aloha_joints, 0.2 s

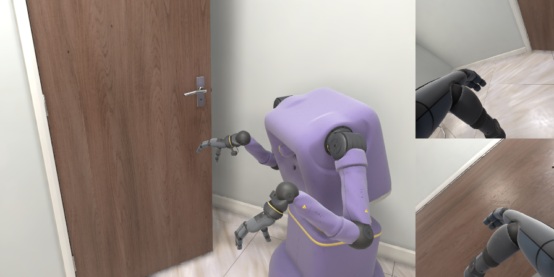R joints 16 10 -9 141 -33 -81 25, 534 -314 714, 39 -35 -85, 80 -33 50, 83, tips 17 -11 104, 26 92 107, 7 92 107. L joints 32 43 7 121 42 -92 16, 562 393 715, 0 0 -100, -100 0 0, 83, tips 17 11 104, 26 -92 107, 7 -92 107. Torso joints 100. Camera 948 1339 1481, -23 -90 -37, -97 25 -1
[0.561, 0.756, 0.116, 2.108, 0.726, -1.599, 0.283, 1.00, 0.017, 0.011, 0.104, 0.026, -0.092, 0.107, 0.007, -0.092, 0.107, 0.287, 0.174, -0.164, 2.459, -0.581, -1.408, 0.432, 1.00, 0.017, -0.011, 0.104, 0.026, 0.092, 0.107, 0.007, 0.092, 0.107, 0.100]

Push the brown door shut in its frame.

[0.560, 0.755, 0.115, 2.107, 0.725, -1.596, 0.282, 1.00, 0.017, 0.011, 0.104, 0.026, -0.092, 0.107, 0.007, -0.092, 0.107, 0.287, 0.224, -0.189, 2.439, -0.718, -1.390, 0.542, 1.00, 0.017, -0.011, 0.104, 0.026, 0.092, 0.107, 0.007, 0.092, 0.107, 0.101]
